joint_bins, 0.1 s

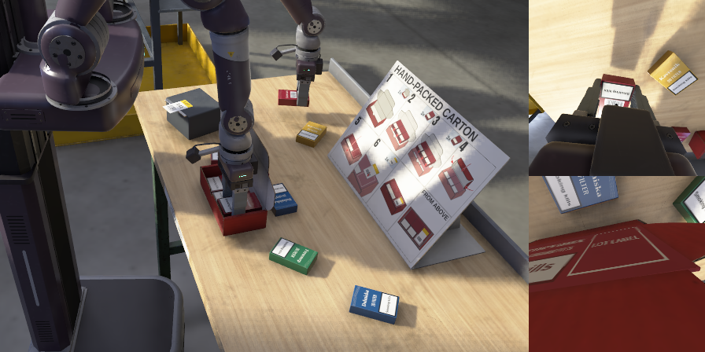R joints 3 24 61 87 -3 7 -16, 359 -204 51, 1 -1 -100, 27 -96 1, 58. L joints 7 68 10 63 0 39 -12, 568 249 64, 0 0 -100, -10 -100 0, 54. Torso joints 853. Base. Camera 296 -1155 858, 10 79 -61, 99 -8 7

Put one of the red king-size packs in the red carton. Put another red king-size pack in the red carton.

128 119 127 135 129 131 127 157 128 116 127 135 128 134 128 139 128 128 128 128
